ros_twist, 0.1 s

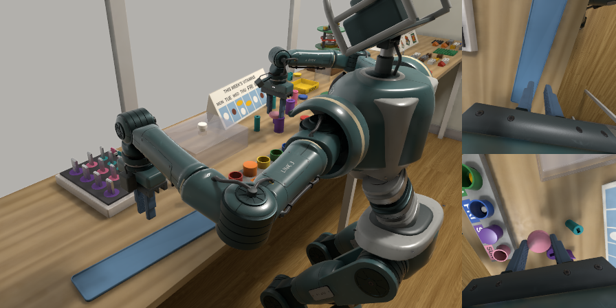R 458 -188 112, 1 -1 -100, 100 0 1, 44. L 299 520 152, 1 0 -100, -100 2 -1, 21. Base. Camera -292 900 685, 58 -65 -50, -74 -67 0

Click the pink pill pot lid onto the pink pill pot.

right_twist: {linear: {x: -0.216, y: -0.082, z: -0.008}, angular: {x: 0.00, y: 0.00, z: 0.00}}
right_gripper: {position: 0.034}
left_twist: {linear: {x: 0.000, y: 0.000, z: 0.000}, angular: {x: 0.00, y: 0.00, z: 0.00}}
left_gripper: {position: 0.021}
cmd_vel: {linear: {x: 0.000, y: 0.000}, angular: {z: 0.00}}
